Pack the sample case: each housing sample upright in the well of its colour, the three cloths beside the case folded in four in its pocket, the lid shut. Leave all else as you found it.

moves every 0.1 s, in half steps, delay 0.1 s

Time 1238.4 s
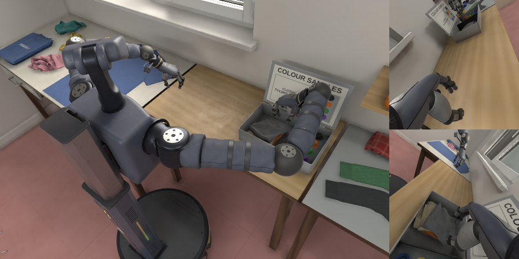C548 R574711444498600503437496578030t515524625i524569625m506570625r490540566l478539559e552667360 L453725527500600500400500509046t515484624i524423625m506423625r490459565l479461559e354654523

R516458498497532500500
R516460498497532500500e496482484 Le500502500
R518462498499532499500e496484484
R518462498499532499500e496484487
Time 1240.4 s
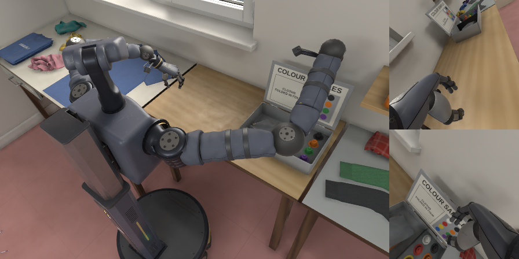C548 R603674450497600495546506589030t515524625i524569625m506570625r490540566l478539559e552652369 L453725527500600500400500509046t515484624i524423625m506423625r490459565l479461559e353654523

R555486535494526500500
R553494535496522501500
R544506532497514500500
R534518528499508499500
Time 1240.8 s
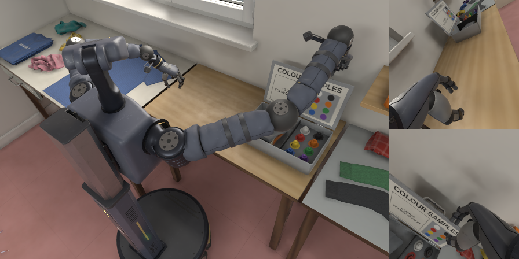C548 R614671457493599492561510578030t515524625i524569625m506570625r490540566l478539559e551646388 L453725528500600500400500509046t515484624i524423625m506423625r490459565l479461559e354654523

R524520518
R514514511
R506508506
hold
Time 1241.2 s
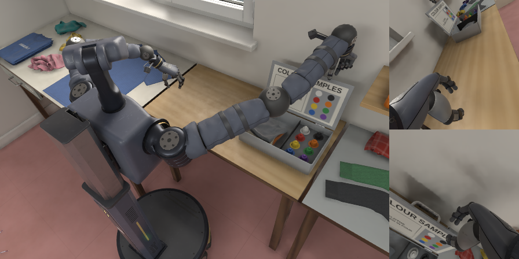C548 R619675461493599492564511576030t515524625i524569625m506570625r490540566l478539559e548646400 L453725528500600500400500509046t515484624i524423625m506423625r490459565l479461559e354654523

hold
hold
R500506497t500502500
R499512496t500503500i500497500m500497500
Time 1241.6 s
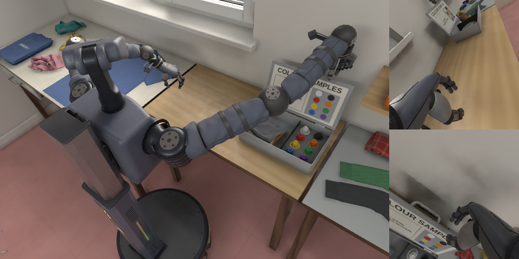C548 R620675462493599492564510576030t515524625i524569625m506570625r490540566l478539559e548646400 L453725528500600500400500509046t515484624i524423625m506423625r490459565l479461559e354654523

R497516494t501506499i500498500m500498500l501500500
R497516497t500503500i500498500m500497500
R497516497t500504500
R496518496t501508498i499496499m500496499r500500498l500500498
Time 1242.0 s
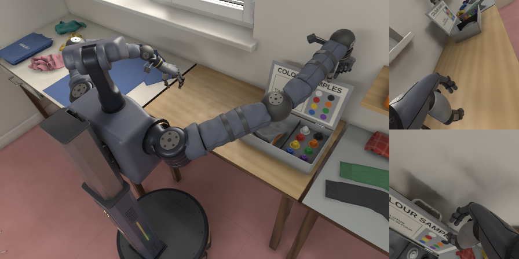C548 R619678461494599492564510576023t515529624i524567625m506567625r490540566l479539559e550648396 L453725527500600500400500509046t515484624i524423625m506423625r490459565l479461559e353654523

R497514497t500500499i499500500m500499500r500500501l500500501
R499510499t500505498i500497499m500497499r500500499l500500499
R499506499t499498502i501499501m500498501r500500501l500500501
R499504499t500500501i501497500m500497500
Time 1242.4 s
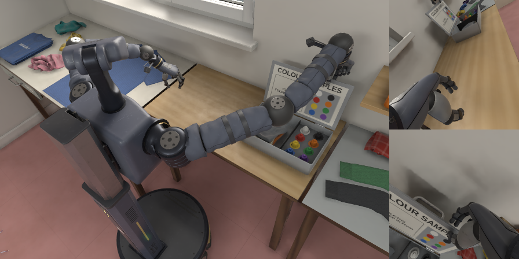C548 R619681460494599492564510576016t515533623i523565625m506564625r490540565l479539559e551650394 L453725527500600500400500509046t515484624i524423625m506423625r490459565l479461559e353654523

Ri500497501
Rt501505499i499498500m500497499
Rt501512497i499495499m500494498r500500497l500500498
Rt500502500i500498500m500499500r499500500l501500500
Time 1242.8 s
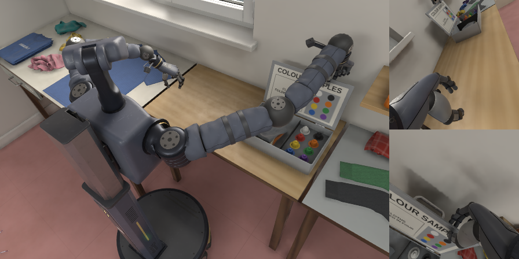C548 R619682460493599492564510576009t516536623i523561625m506560624r490540565l478539559e551650393 L453725528500600500400500509046t515484624i524423625m506423625r490459565l479461559e353654523

Rt499496501i501500500m500501501r500500501l500500501
Rt499494501
R499500499i500501500
R494498494503500500500t500498500
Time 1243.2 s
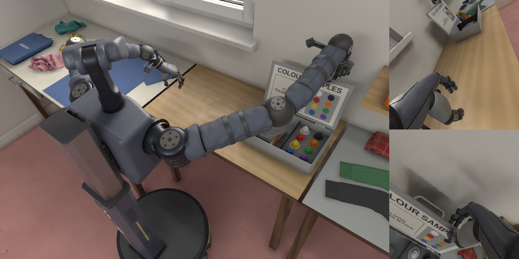C548 R619682460493599492564510576013t515533624i524561625m506561625r490540566l478539560e551650393 L453725528500600500400500509046t515484624i524423625m506423625r490459565l479461559e353654523

R493496490
R490496487503500497500t500501500
R489496486503500497500
R487496485503500497500e501498453
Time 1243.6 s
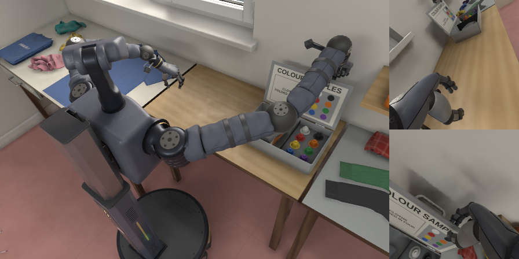C548 R617681458495600494564508576014t515532624i524561625m506561625r490540566l478539560e552651386 L453725528500600500400500509046t515484624i524423625m506423625r490459565l479461559e353654523

R484496482504500496500
R483496480506500497500
R481498479506500497500
R481498479504500496500
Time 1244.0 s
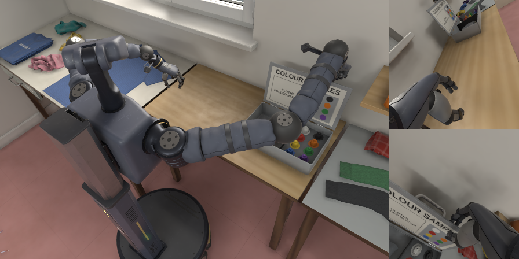C548 R614680455497600497565504576014t515532624i524561625m506561625r490540566l478539560e552651378 L453725527500600500400500509046t515484624i524423625m506423625r490459565l479461559e354654523

R483500478504500496500
R481500479506500497500
R481500479506500497500
R483502478504500496500
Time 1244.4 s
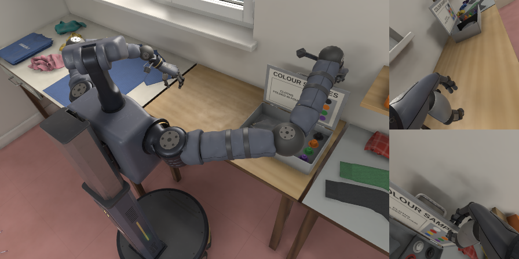C548 R609680450501600501565499576014t515532624i524561625m506561625r490540566l478539560e552654366 L453725527500600500400500509046t515484624i524423625m506423625r490459565l479461559e354654523

R483502478504500496500
R483502480506500497500
R484502485506500497500
R487502487
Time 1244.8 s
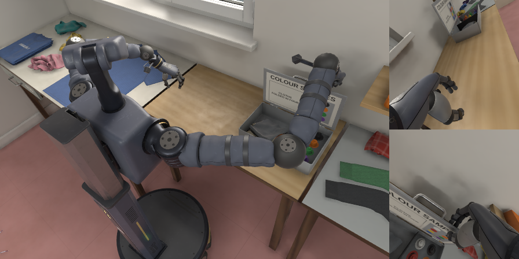C548 R606681446504600504565494576014t515532624i524561625m506561625r490540566l478539560e551655359 L453725527500600500400500509046t515484624i524423625m506423625r490459565l479461559e354654523

R491502492503500497500
R497502494
R499500499
hold
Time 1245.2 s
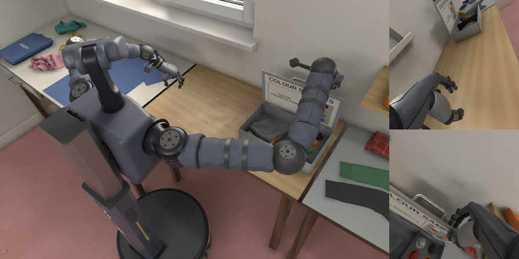C548 R605681444505600506565492576014t515532624i524561625m506561625r490540566l478539560e550656355 L453725527500600500400500509046t515484624i524423625m506423625r490459565l479461559e354654523

hold
R497500497
R496502496
R493504490501500499500
R489504486503500497500
R486506480506500494500
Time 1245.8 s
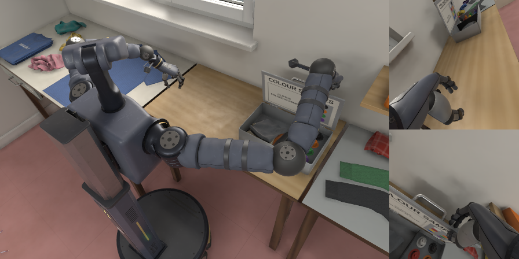C548 R604682444506600506565492576014t515532624i524561625m506561625r490540566l478539560e550657354 L453725528500600500400500509046t515484624i524423625m506423625r490459565l479461559e354654523

R481508479507500496500
R479510476507500496500
R477512475508500494500
R477514472507500493500
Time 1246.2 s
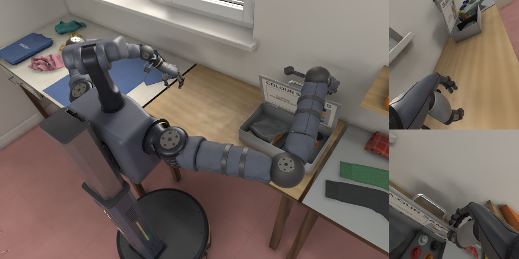C548 R600684439510599512564485575014t515532624i524561625m506561625r490540566l478539560e546660343 L453725527500600500400500509046t515484624i524423625m506423625r490459565l479461559e354654523

R477514472507500493500
R477516472508500494500
R477518475508500494500
R480518475508500494500t501501500
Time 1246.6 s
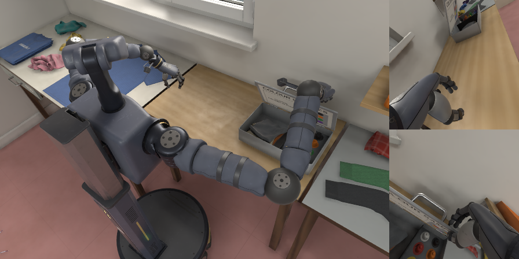C548 R596686434514598517564478574014t515532625i524561625m506561625r490540566l478539560e542662336 L453725527500600500400500509046t515484624i524423625m506423625r490459565l479461559e354654523

R479520476510500493500
R479522476510498490500
R479522476510498490500e467514459
R481524476511500491500e466514464
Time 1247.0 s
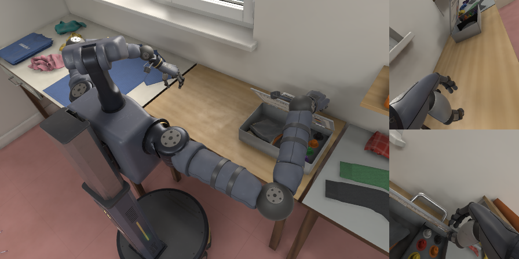C548 R592691429520595523562469572014t515532625i524561625m506561625r490540566l478539560e536664326 L453725527500600500400500509046t515484624i524423625m506423625r490459565l479461559e354654523

R481524476511500491500e464512465
R481524479511500491500e466510466
R481526479511500491500t500502499e467510471
R483528480511500491500
